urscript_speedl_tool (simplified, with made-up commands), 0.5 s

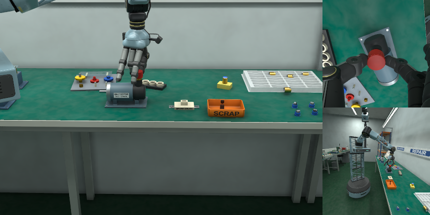R -95 538 1553, 0 100 0, -42 0 -91, 29, tips 0 -27 175, 30 98 175, 0 25 177, -30 108 170. Base. Camera 681, 0 41 91, 100 1 0

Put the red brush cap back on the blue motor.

speedl(in_tool([0.000, 0.000, 0.009, 0.00, 0.00, 0.34]), a=5)
rq_move(232)
set_thumb([0.000, 0.000, 0.000])
set_index([0.000, 0.000, 0.000])
set_middle([0.000, 0.000, 0.000])
set_ring([0.000, 0.000, 0.000])
set_base([0.000, 0.000, 0.000])
